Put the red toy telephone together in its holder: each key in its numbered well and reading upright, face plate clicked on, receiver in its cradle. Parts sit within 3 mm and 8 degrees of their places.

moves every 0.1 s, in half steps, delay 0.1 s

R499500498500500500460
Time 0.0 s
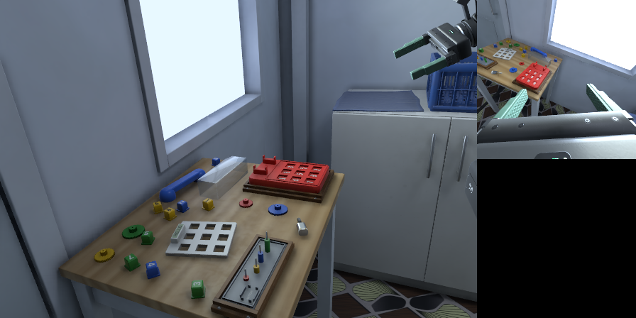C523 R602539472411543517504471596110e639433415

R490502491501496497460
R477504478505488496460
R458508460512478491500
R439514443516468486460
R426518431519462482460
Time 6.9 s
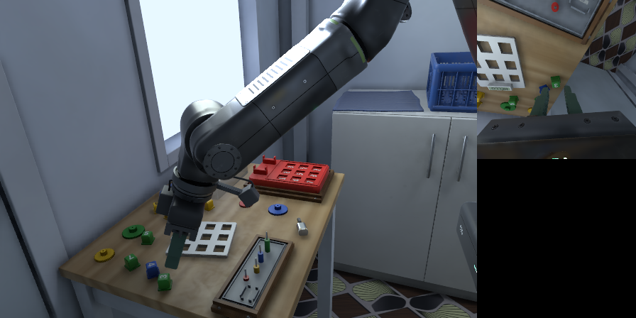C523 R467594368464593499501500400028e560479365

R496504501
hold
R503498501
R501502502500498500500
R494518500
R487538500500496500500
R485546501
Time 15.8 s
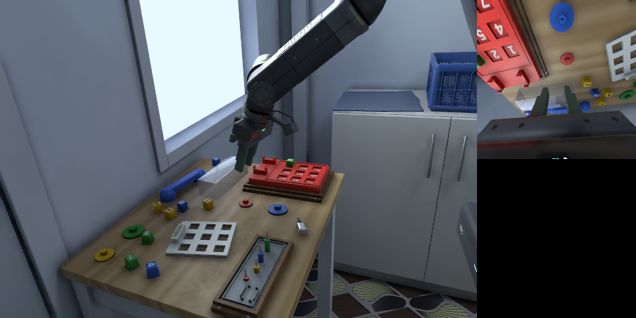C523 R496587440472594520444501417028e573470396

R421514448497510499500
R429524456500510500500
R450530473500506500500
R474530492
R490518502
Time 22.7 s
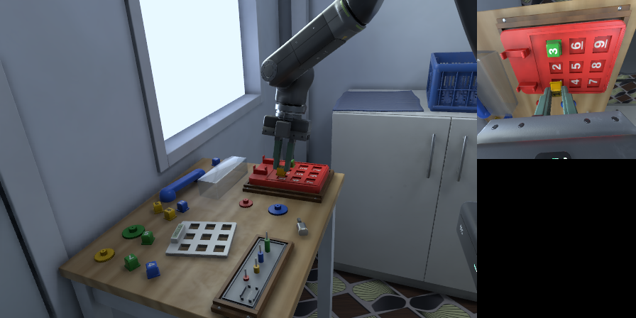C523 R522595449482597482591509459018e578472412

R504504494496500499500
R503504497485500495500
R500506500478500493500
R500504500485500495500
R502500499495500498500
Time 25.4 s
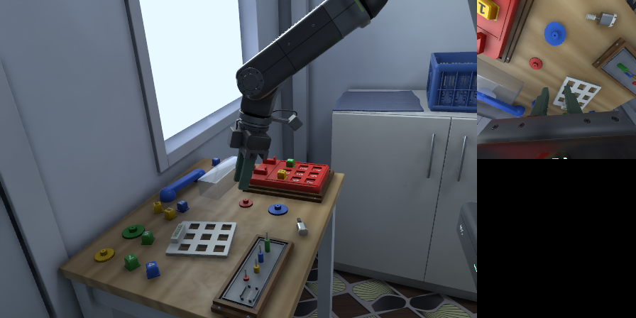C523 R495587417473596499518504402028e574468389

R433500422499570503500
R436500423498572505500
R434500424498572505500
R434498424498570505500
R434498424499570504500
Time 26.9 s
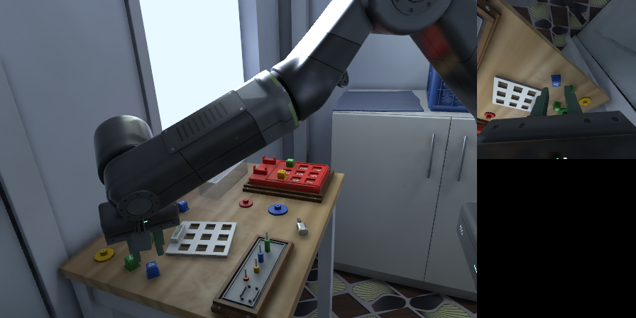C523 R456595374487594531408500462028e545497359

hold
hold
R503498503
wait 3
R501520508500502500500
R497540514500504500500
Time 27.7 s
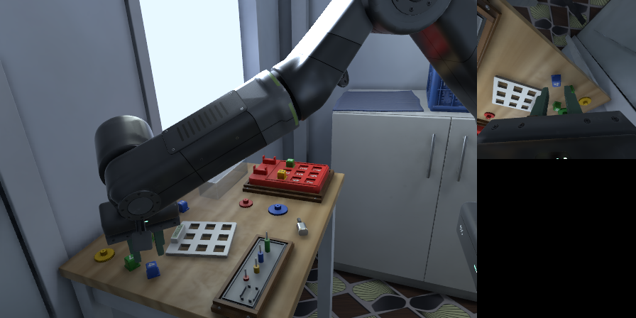C523 R456595374487594531408500462028e545497359

R495548517
R497538514
R501522508
hold
hold
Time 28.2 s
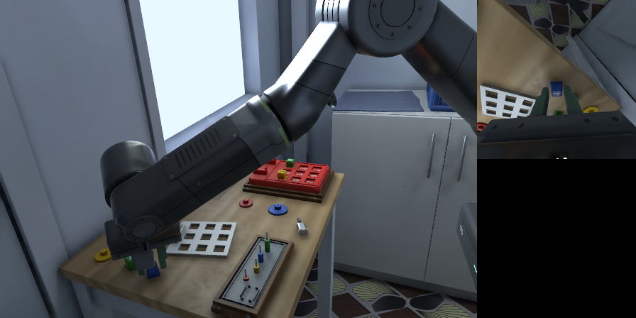C523 R455605377488594531407500463028e541503360

R503498501500500500486
hold
hold
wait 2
R501496502500500500494
hold
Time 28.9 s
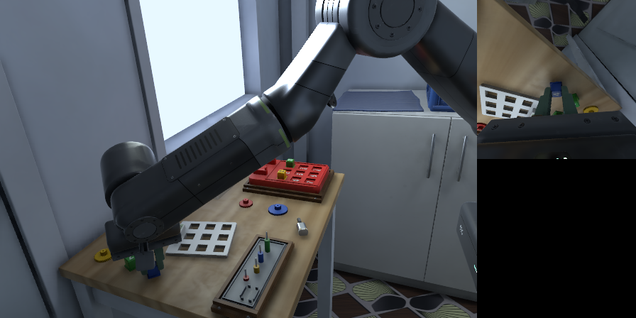C523 R455605377488594531407500463018e541503360

R503498501
hold
R502494499
R502468499500498500500
R506440504500494500500
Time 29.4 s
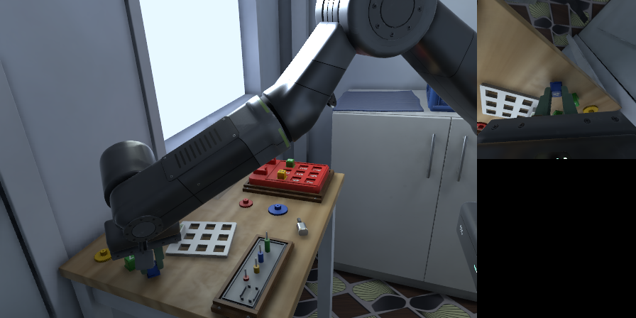C523 R455604377488594531407500463018e541503360

R521418518499476498500
R540416534498454494500
R560434553497440492500
R574462564499432492500
R583486572499428492500
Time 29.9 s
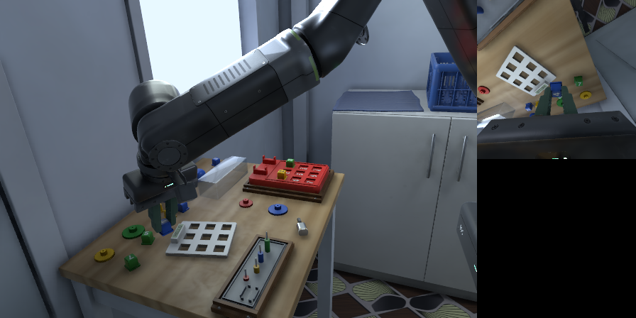C523 R464586386481595524426503433018e553486366

R586494573502428493500
R584498574502428493500
R584498574502428495500
R584498574502428495500
R586498573504428494500
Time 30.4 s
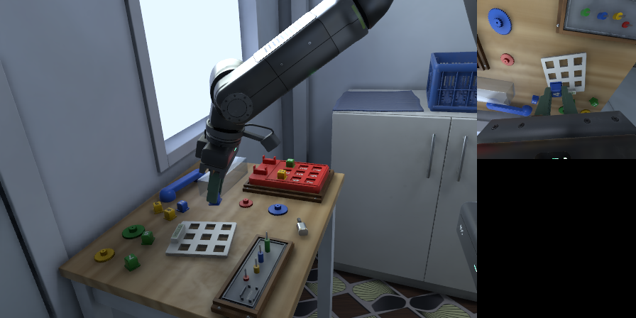C523 R486585405475596510484506402018e568471379

R585498571505426496500
R583498572503426497500
R583498572503428497500
R583500572501426497500
R583500570502426499500
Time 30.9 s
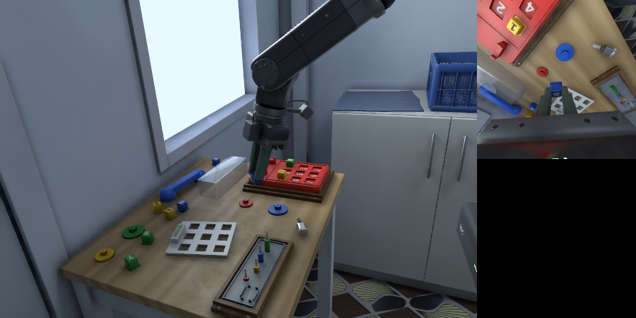C523 R507585425475597496548509413018e580465392

R583500570500428500500
R585504569500432500500
R580512567499440503500
R556522548501462502500
R530530525500482500500
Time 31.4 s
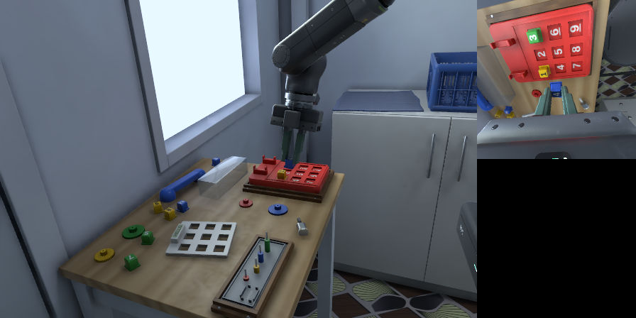C523 R528587444480596481588509454018e586465405

R511522507
hold
R501498497
hold
hold
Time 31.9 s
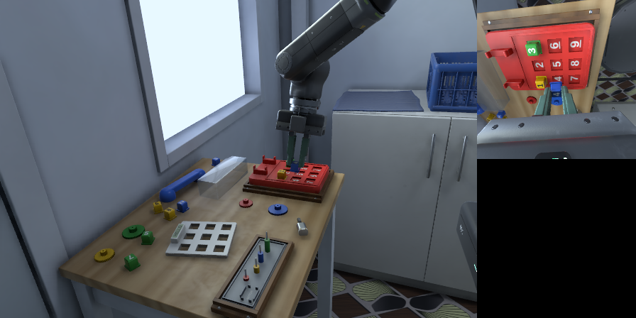C523 R531591446482596481590509458018e585467409

hold
hold
R501498497
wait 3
R502514499
R503526501
R502526499
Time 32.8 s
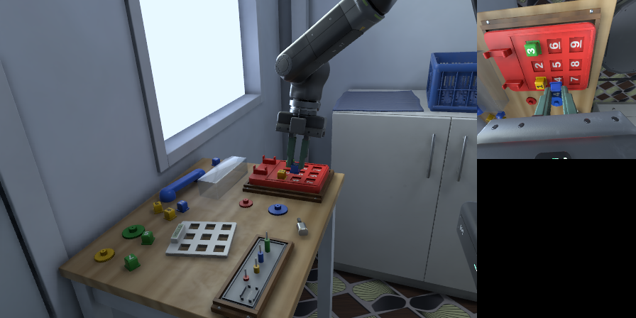C523 R530593445482596481590509458018e584467410

R503518497
R504508494
R504504492497500499500
R501504497488500496500
R501506502478500493500
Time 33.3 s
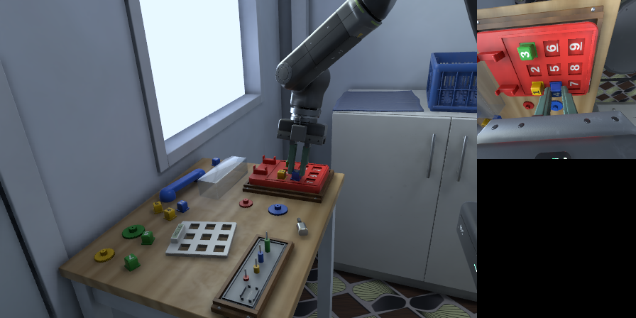C523 R531596445482596479590508458018e582469411

R501506502483500493500
hold
hold
hold
R500498500500500500510
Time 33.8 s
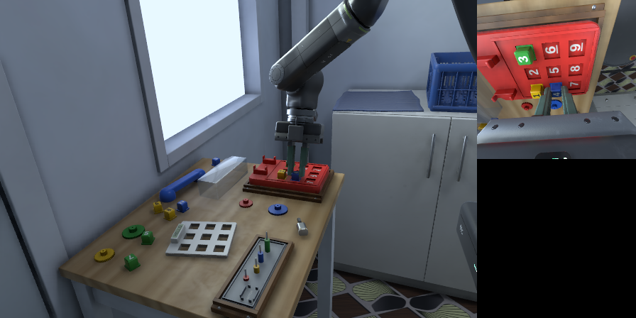C523 R531597445486594470591500458018e579472415

R500498500500500500507
hold
hold
hold
hold
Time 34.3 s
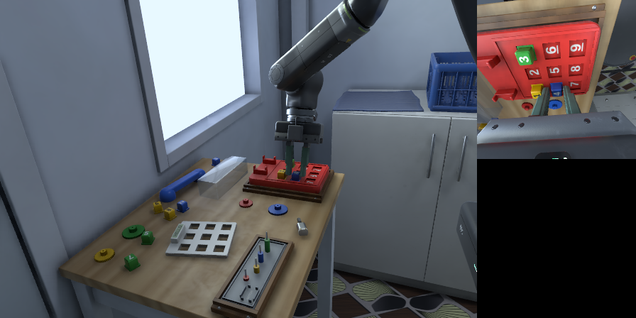C523 R531597445486594470591500458025e579472415

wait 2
R502472499
R497448497500502500503
R466448489504522501500
R433466480509544501500
R416482475509558501500
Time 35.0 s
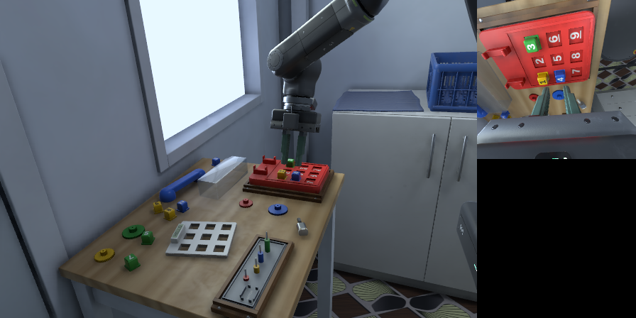C523 R526589444482595474585501448025e582469412

R415492476507566502500
R415496478506568504500
R417498477506570504500
R415498478502570506500
R413498476500570506500
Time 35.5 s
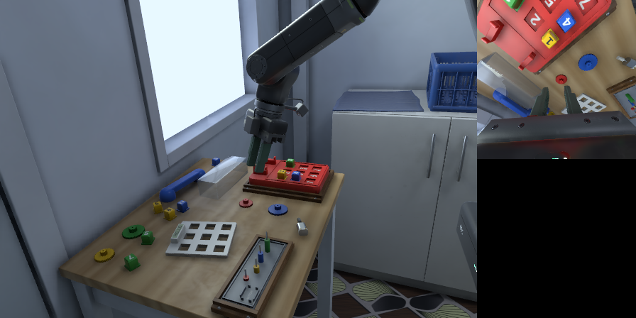C523 R503587438471595494540507409028e577468402

R413500476498570507500
R415500476498570507500
R413500478496570508500
R412502479495570510500
R412512481495568510500
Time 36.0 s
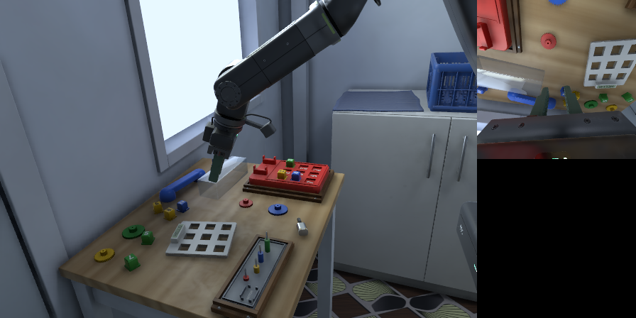C523 R479587431468594513478506403028e566475393

R418522485495562508500
R441532496496542506500
R467534503498522505500
R489520504499510503500
hold
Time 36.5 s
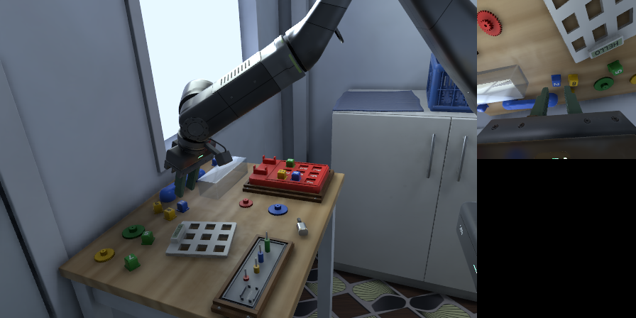C523 R463595429470593522442500419028e552487390

hold
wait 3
R503498501
R503498503
hold
hold
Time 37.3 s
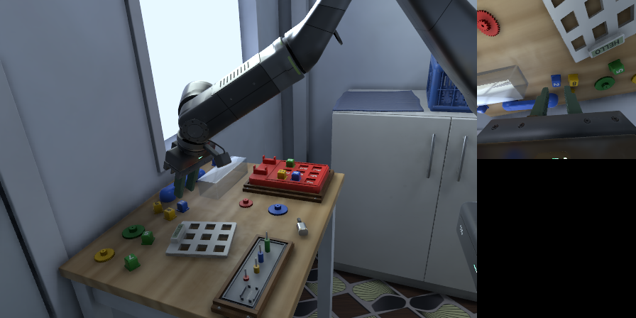C523 R463595429470593522441500419028e551487390

hold
R495520504500498500500
R488542509501496502500
R485548512
R489536510
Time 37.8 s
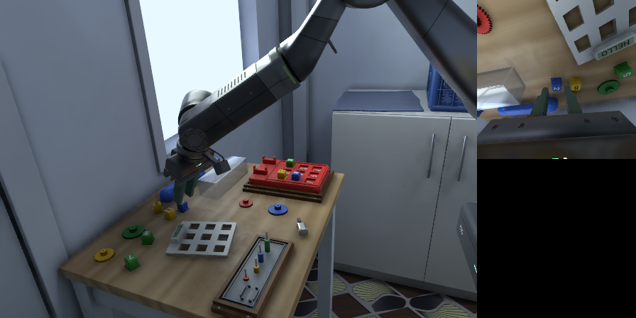C523 R461601431469593522443500418028e549490391

R493520505
hold
R502498499
hold
R502498499500500500486
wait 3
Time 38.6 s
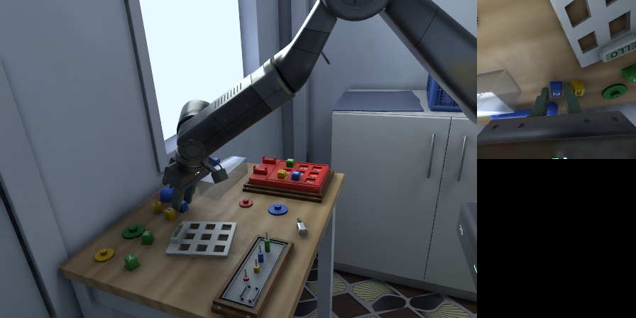C523 R460605432469592522443500418028e546494392

hold
hold
hold
R503498501500500500494
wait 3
R502470499
R506438500498506501500
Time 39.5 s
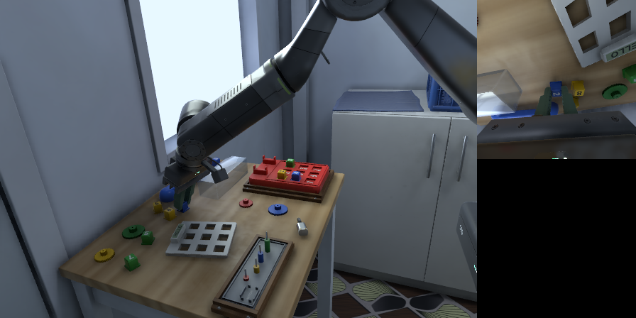C523 R460604432469593522443500418018e546494392

R526414508494524502500
R552414520492544501500
R579436531490556502500
R599466539491560503500
R609488541491562503500
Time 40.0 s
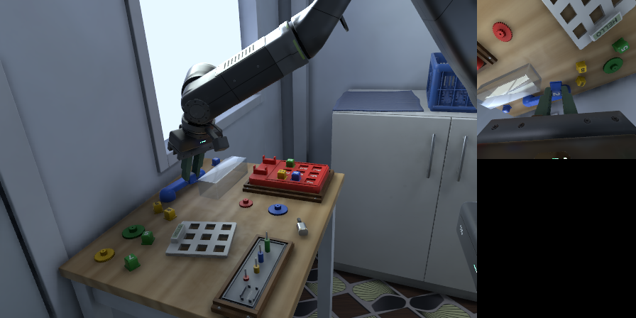C523 R470586435474593525423495437018e557482392

R611496541492564501500
R613498542494564500500
R613498542494564500500
R613498542496566499500
R611500541497566499500
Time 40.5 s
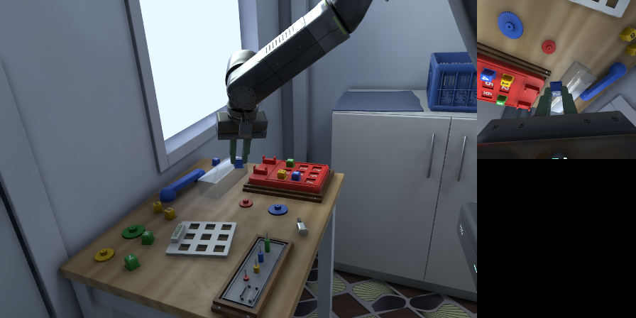C523 R499585447488595529401491490018e569472396

R610504539501562497500
R603512537501554497500
R571524525502536499500
R539532514502518499500
R514522503
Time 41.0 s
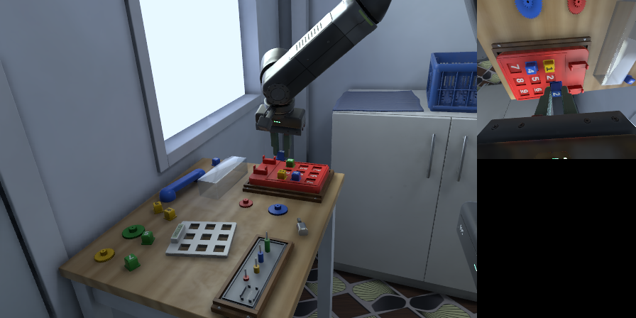C523 R525588457504595530409491540018e576469401

hold
R502498499
hold
R502500499
R501512497
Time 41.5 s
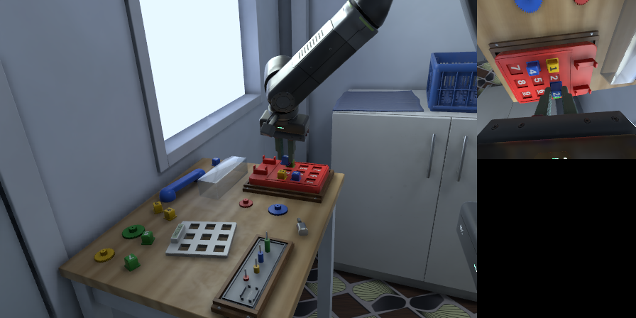C523 R526591458505595531410492542018e575470402

R501526497
R502526499
R504518501
R504508501500500500500
R506504500501500496500
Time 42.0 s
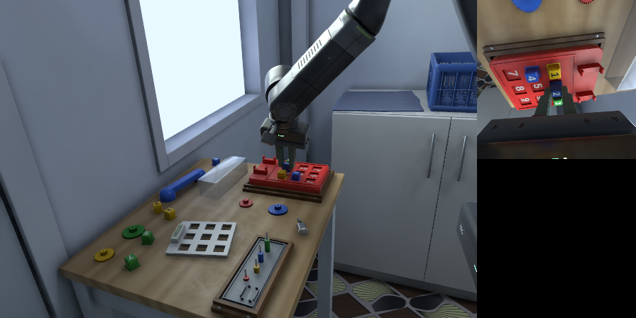C523 R527596458505595530410492542018e573472403

R503504501505500485500
R499506498507500478500
R499504498507500485500
hold
R502498499500500500500
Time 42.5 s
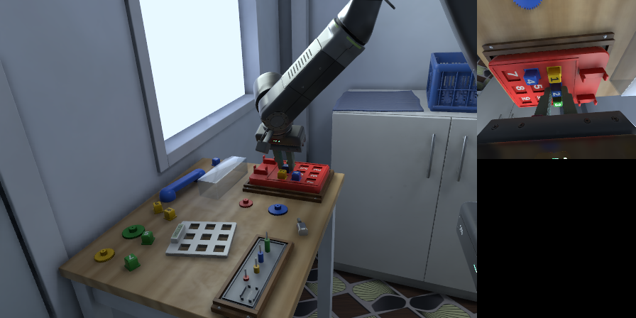C523 R527597458516592535409500542018e568475403

hold
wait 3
R501500497
hold
hold
R501500497500500500510
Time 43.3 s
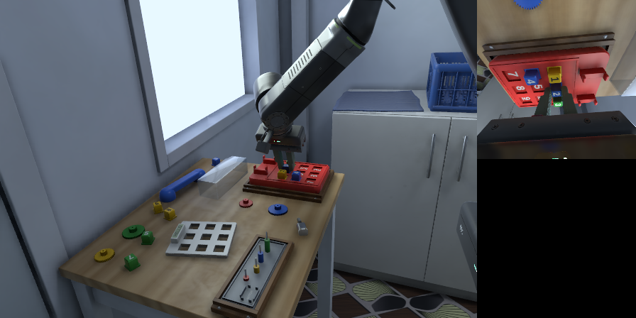C523 R527597458516592535409500542018e568475403

R501500497500500500507
hold
hold
hold
hold
hold
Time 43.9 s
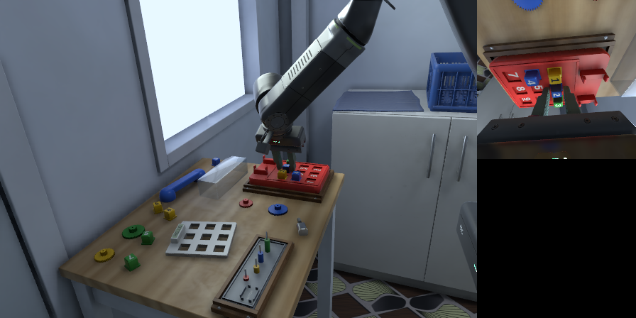C523 R527598458516592535409500542025e568475403

hold
R497470497500498500500
R487446492498492501503
R454446474497474503500
R420464455496456506500
R399482443496444506500
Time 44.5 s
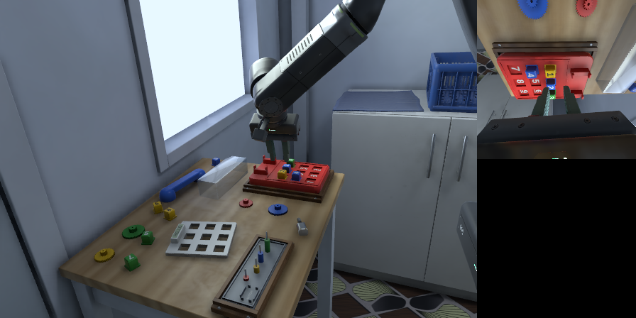C523 R520589454510593535405500530026e571472400

R396494442496440506500
R396498442498438505500
R396498442499438504500
R398500441501440504500
R399500443503442503500
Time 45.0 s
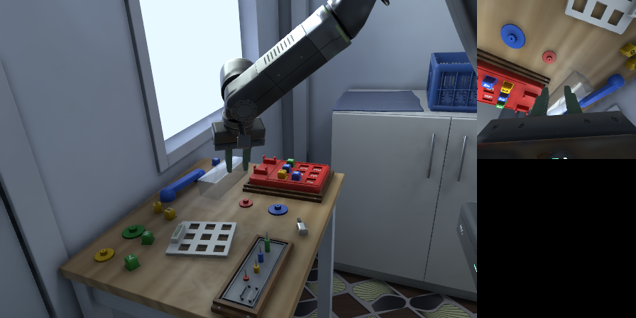C523 R492587438488594532403496475028e566474392

R397500444504442501500
R397500444504442499500
R399510449504444499500
R408522457506450500500
R432534476504466501500
